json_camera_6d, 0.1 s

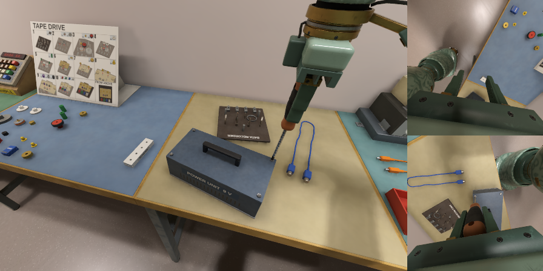R 166 -48 316, -1 73 68, -38 63 -68, 32. L -361 -65 260, 1 74 68, 0 -68 74, 50. Base. Head 0 43. Camera 1253, 0 -73 -68
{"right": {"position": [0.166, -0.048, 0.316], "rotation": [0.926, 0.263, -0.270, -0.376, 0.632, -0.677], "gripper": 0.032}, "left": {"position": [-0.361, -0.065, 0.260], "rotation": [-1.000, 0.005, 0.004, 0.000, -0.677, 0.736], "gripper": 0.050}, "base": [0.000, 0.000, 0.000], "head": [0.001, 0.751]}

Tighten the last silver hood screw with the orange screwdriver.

{"right": {"position": [0.166, -0.052, 0.312], "rotation": [0.936, 0.246, -0.252, -0.352, 0.638, -0.685], "gripper": 0.000}, "left": {"position": [-0.361, -0.066, 0.260], "rotation": [-1.000, 0.005, 0.004, 0.000, -0.677, 0.736], "gripper": 0.050}, "base": [0.000, 0.000, 0.000], "head": [0.000, 0.752]}
